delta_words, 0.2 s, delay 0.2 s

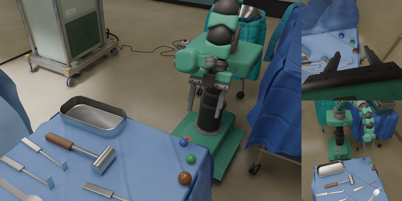R 157 466 564, -15 91 -38, 92 -1 -40, 70. Camera 1465, 0 61 80, 100 0 0

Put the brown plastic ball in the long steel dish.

R left 31 down 53 near 80 tipnear 9 ccw 4 tipleft 4 close 5
